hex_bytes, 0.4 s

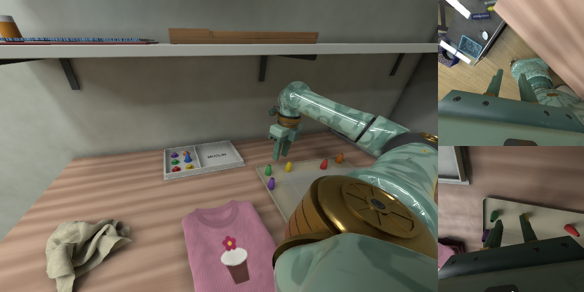R 221 349 517, -1 100 0, 84 1 54, 36. L -330 291 -130, 0 100 0, 77 0 64, 34. Base. Head -60 31. Camera 425, 0 52 86, 100 0 0

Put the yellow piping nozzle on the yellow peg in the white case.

68C98B816800800800AC8800800800800800800B0E800800800800800
